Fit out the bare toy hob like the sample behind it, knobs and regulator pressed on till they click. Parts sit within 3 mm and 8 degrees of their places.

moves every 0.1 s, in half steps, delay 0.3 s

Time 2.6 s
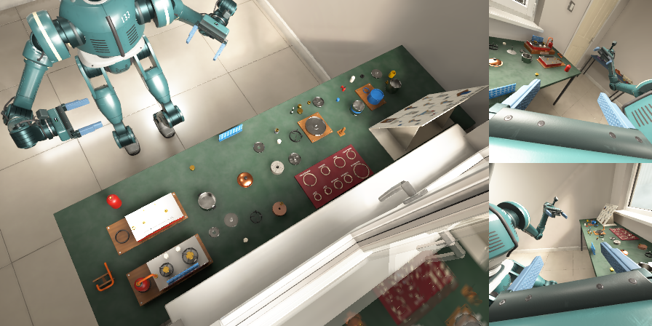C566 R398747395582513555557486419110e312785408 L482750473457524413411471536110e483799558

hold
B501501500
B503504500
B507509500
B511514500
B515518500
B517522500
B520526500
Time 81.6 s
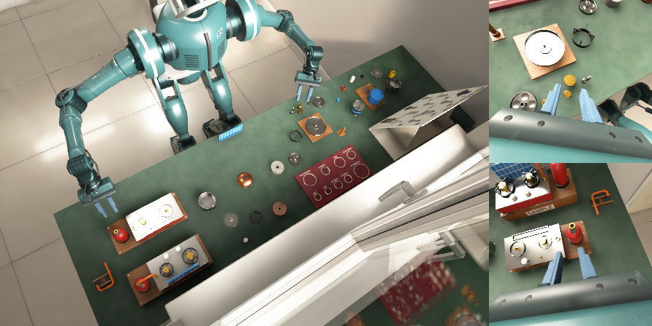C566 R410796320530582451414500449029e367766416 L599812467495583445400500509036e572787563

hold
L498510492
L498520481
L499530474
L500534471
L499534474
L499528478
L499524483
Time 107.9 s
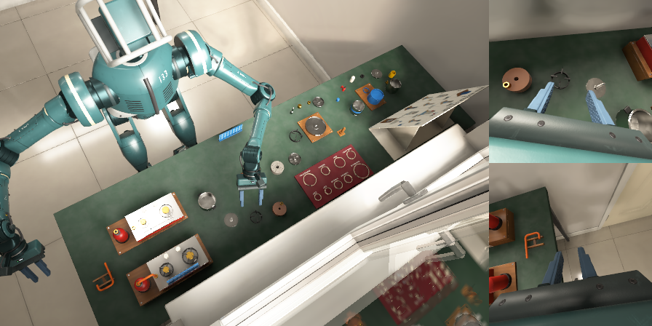C566 R366796265530582451414500448029e321766360 L543811339510576435401500485062e547778447

hold
hold
hold
hold
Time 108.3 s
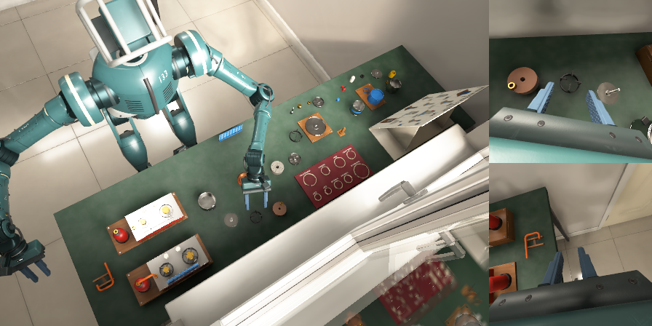C566 R366796265530582451414500448029e321766360 L547815338513575435402500481062e546780447

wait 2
L503510492
L503520483
L504530476
L505532473
L506530475
L503524479
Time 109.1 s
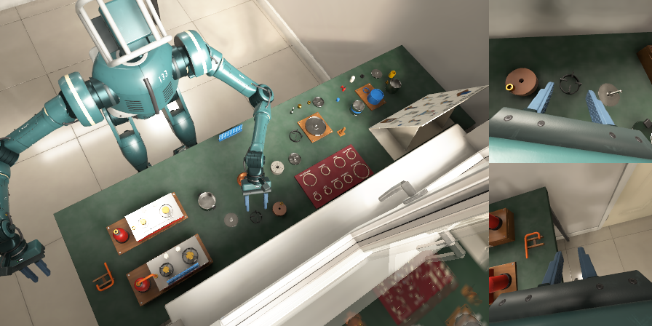C566 R366796265530582451414500448029e321766360 L547817336513575435402500481062e545780446

L502520481
L503518483
hold
L501504497
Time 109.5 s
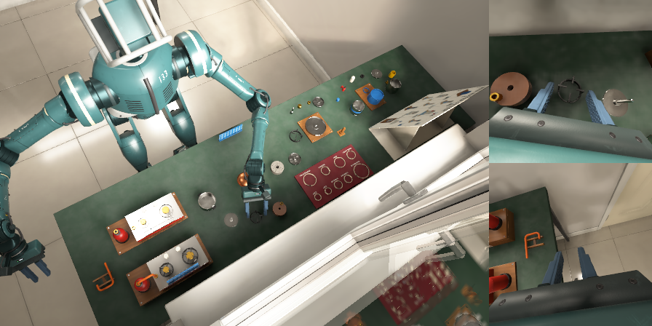C566 R366796265530582451414500448029e321766360 L548823330513575435402500481062e542783440

hold
hold
L500500500500500500483
hold
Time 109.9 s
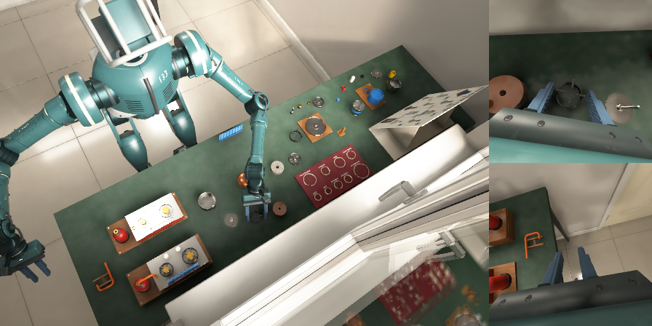C566 R366796265530582451414500448029e321766360 L549825329513575435402500481062e541783439

hold
hold
hold
hold
L500500500500500500496
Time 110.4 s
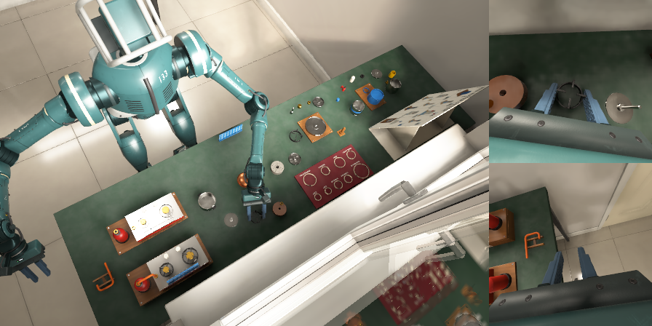C566 R366796265530582451414500448029e321766360 L549825329513575435402500481049e541783439

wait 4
L500484500
L496466500
L486442498500502500500
L470430497500504500500
L446420494500506500500
L423424492500508500500
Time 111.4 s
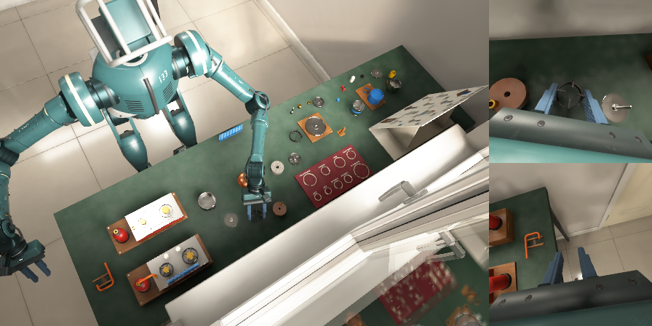C566 R366796265530582451414500448029e321766360 L548821329513575435402500481048e542782439

L409432490500510500500
L402442489500510500500
L396452489501510502500
L392460487500510500500
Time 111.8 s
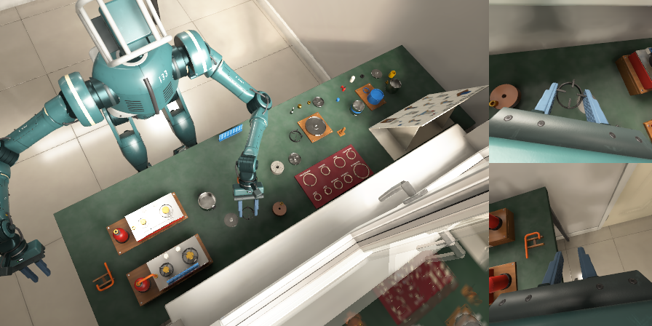C566 R366796265530582451414500448029e321766360 L536805327510575434401500486048e543778436

L390470487500510500500
L388474486500510500500
L386482487500510500500
L386486487500510500500
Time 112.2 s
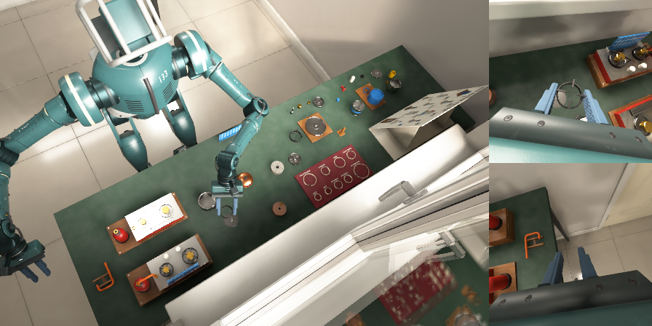C566 R366796265530582451414500448029e321766360 L514796324505575434400500493048e539776427

L386492487500510500500
L386498487500510500500
L386506487500510500500
L386510487498510501500
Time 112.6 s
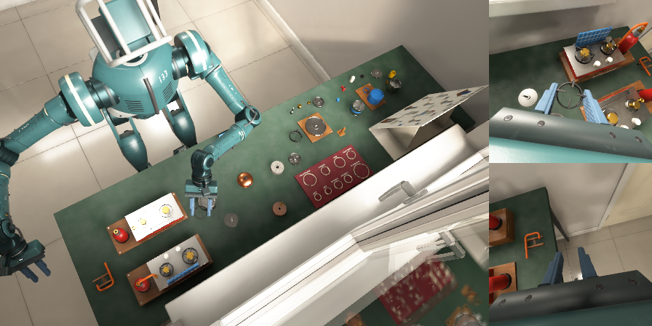C566 R366796265530582451414500448029e321766360 L490792321500575434400500500048e531776416

L387520489499510503500
L389530490501510502500
L393540488500510500500
L402550489500510500500
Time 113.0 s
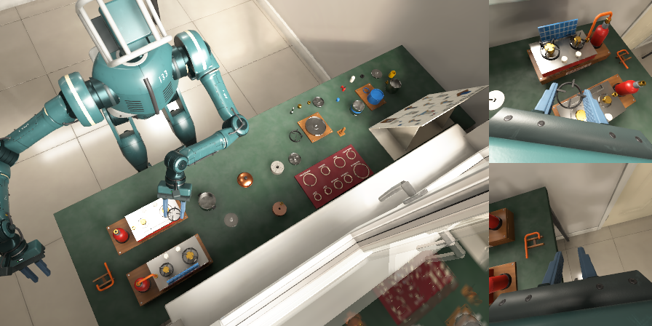C566 R366796265530582451414500448029e321766360 L466794319496575434400500507048e519776406

L421560491498510501500e452514487
L440562495498508501500e471502489
L465552496500506500500e484500494
L484536499e491504500
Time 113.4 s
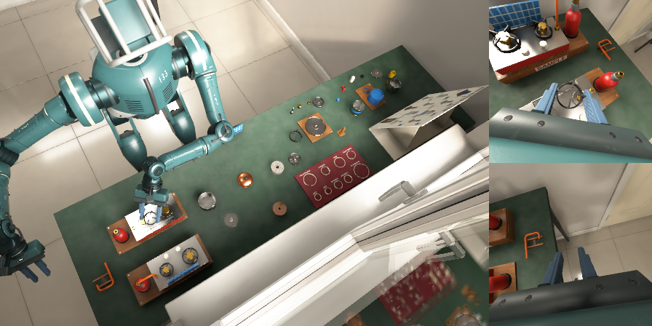C566 R365796265530582451414500448029e321766360 L445803316491575435401500514048e505779400

L494520501
hold
L500500500
L502500499
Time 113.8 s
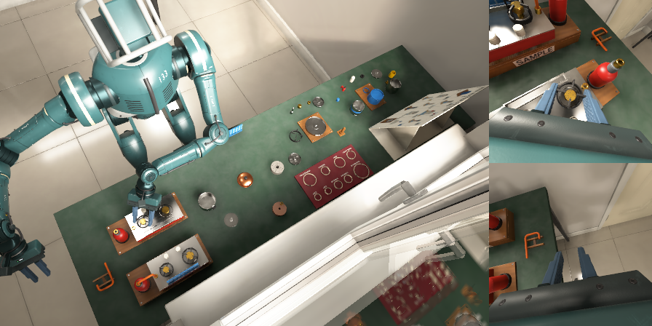C566 R366796265530582451414500448029e321766360 L438813315489575435402500518048e501780399

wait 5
L498504501
L497506499
L497508499
L498506501
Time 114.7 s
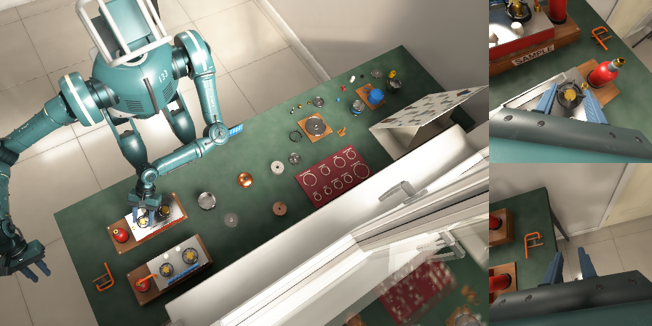C566 R366796265530582451414500448029e321766360 L438813315489575435402500518048e501780399

L501508502
L500510500
L500512500
L498510501
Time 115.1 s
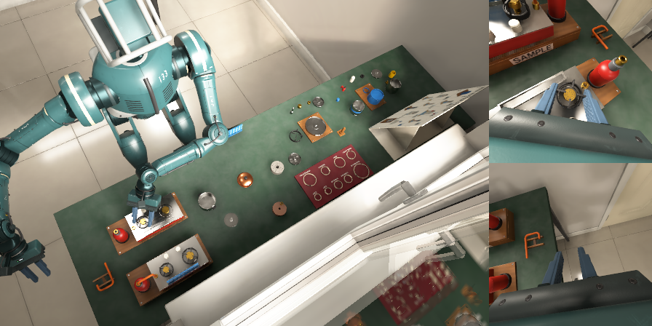C566 R366796265530582451414500448029e321766360 L438815315488575435402500518048e500781399

L500506500
hold
hold
L500502500500500500510
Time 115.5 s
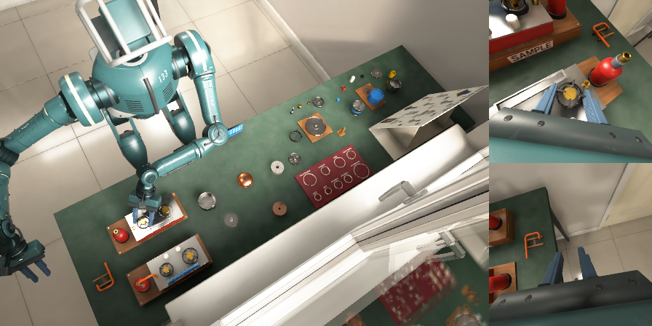C566 R366796265530582451414500448029e321766360 L438817315489575435402500518048e500781399

L500502500500500500509
hold
hold
L499492503
L502478508
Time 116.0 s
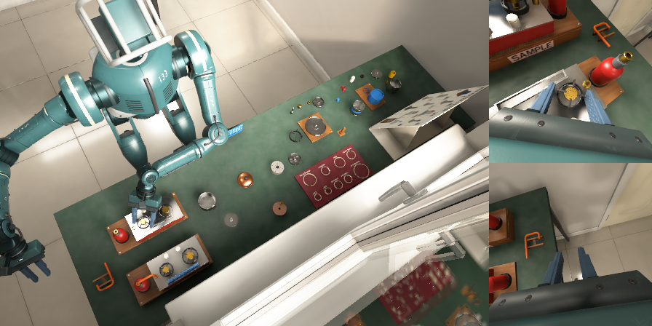C566 R366796265530582451414500448029e321766360 L438817315488575435402500518058e500782399

L507466514
L516462524
L535466532500494500515
L559474545500486500500
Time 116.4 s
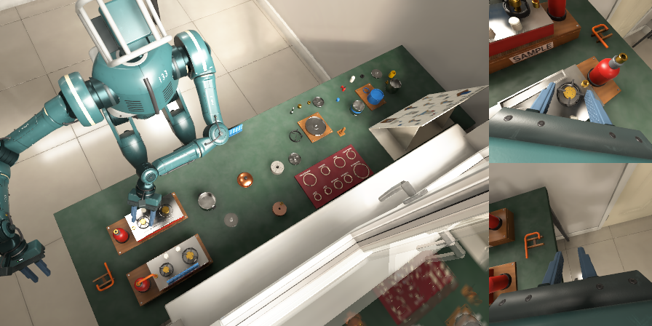C566 R365796265530582451414500448029e321766360 L438814317488575435402500518057e501781399

L580486557502478499500
L592490565503474501500
L596490568503470501500
L598490569502468499500
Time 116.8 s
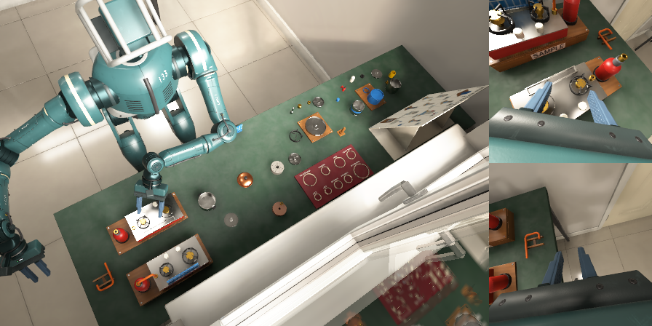C566 R365796265530582451414500448029e321766360 L447808325493575434401500511072e508780402

L597494570504468498500
L598494571504468500500e563488550
L597494570503468501500e568474550
L598494569502466499500e568462552
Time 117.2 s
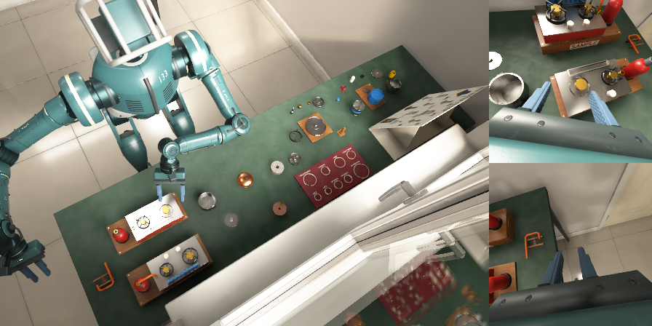C566 R366796265530582451414500448029e321766360 L466805339506576435400500491072e522783412

L599496570503466501500e563462559
L598496571503468501500e556472569
L598498571504468500500
L597496570504468500500
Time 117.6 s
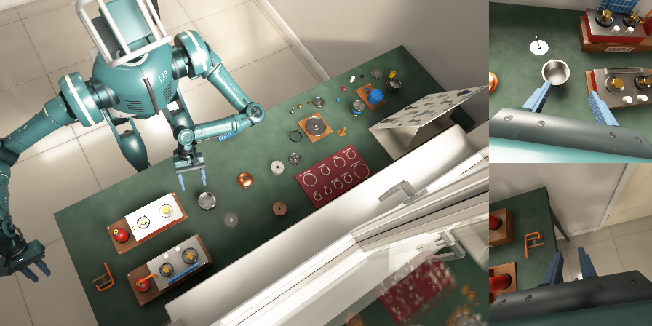C566 R366796265530582451414500448029e321766360 L486804354520577439405500468072e535779423

L597498570503468501500
L598500571503468501500
L595500570503468501500
L595500570503468501500e525466596
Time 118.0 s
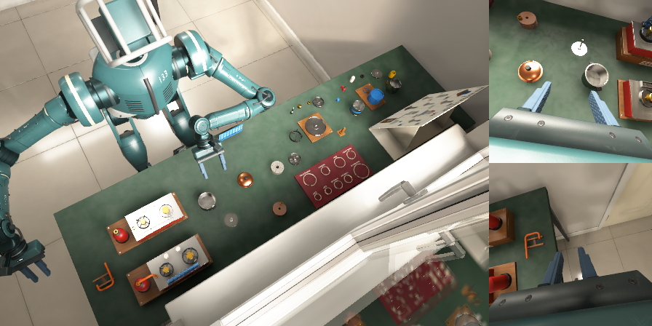C566 R366796265530582451414500448029e321766360 L506803369533578447415500447072e546774438

L595500570503468501500e520458599
L595502570503470501500
L595504570503470501500
L595506570503468501500
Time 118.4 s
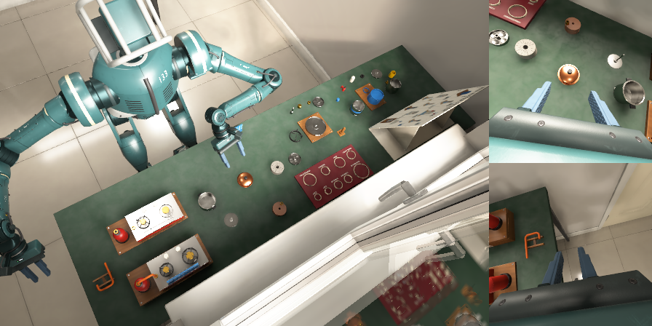C566 R366796265530582451414500448029e321766360 L526802384543579457429500429072e552769459

L595508570501468502500
L594508569501468502500
L594510569501470502500
L594514569503470501500
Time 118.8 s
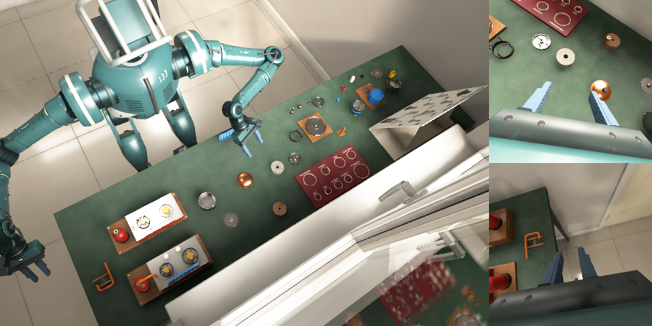C566 R366796265530582451414500448029e321766360 L546803399551580468447500415072e553760479

L594518569503468501500
L593524567501468502500
L587528559501470502500
L577532550501474502500
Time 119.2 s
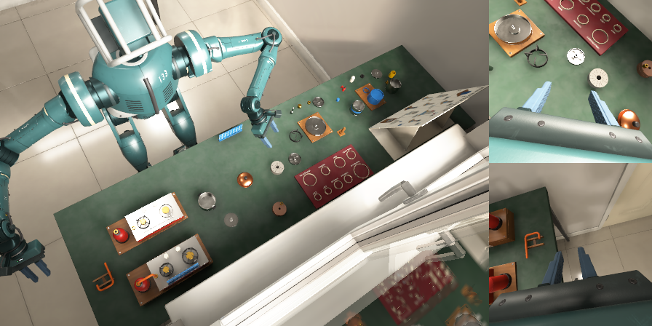C566 R365796265530582451414500448029e321766360 L568806415556581483470500405072e549749497

L557530537501480502500
L540526528501486502500
L523516516500492500500
hold
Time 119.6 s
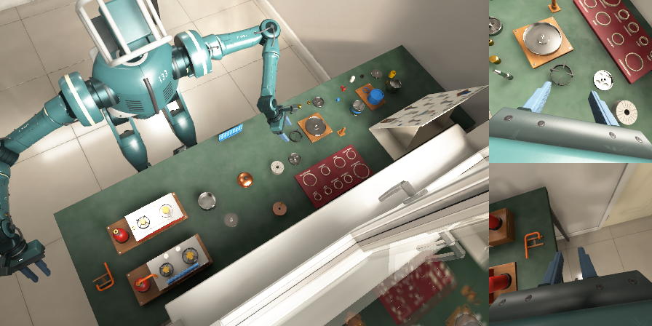C566 R366796265530582451414500448029e321766360 L583811425557582493487500401072e547746500

hold
hold
L500500500
hold
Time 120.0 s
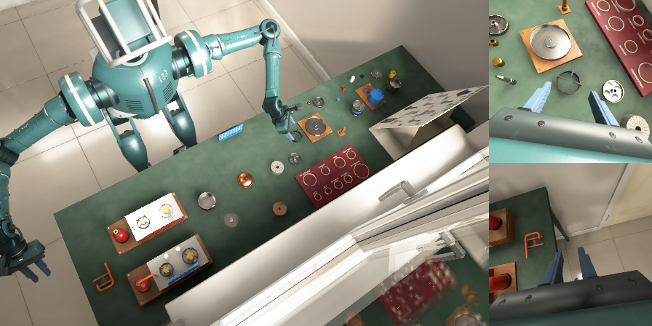C566 R366796265530582451414500448029e321766360 L587814428557582495492500400072e547746501

hold
L509510500
L518522500
L522532501
L524534500
L523530498
L520526500
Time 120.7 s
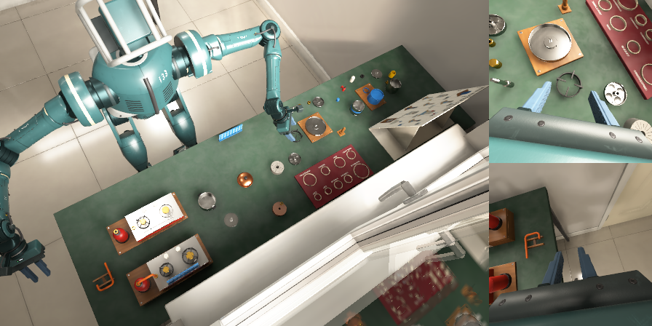C566 R366796265530582451414500448029e321766360 L589817428557582496492500400072e548747500

L515524499
L513520500
L508512498
hold
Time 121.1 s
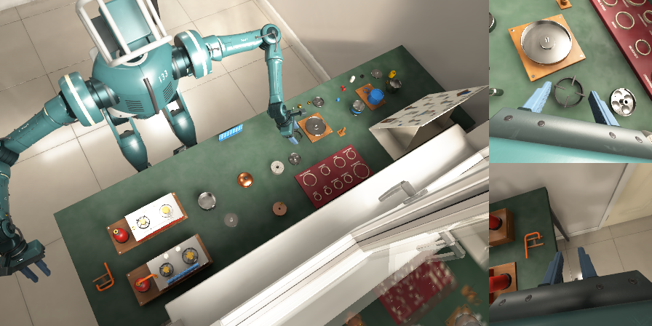C566 R366796265530582451414500448029e321766360 L594823428557582496492500400072e548750498

hold
L500502500500498500483
hold
hold
L500502500501500502500
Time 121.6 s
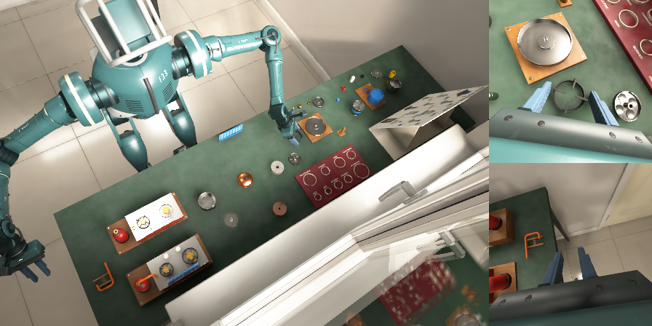C566 R365796265530582451414500448029e321766360 L595825428557582495492500400071e549751497

hold
L500502500500500500497
L500502500500500500497
hold
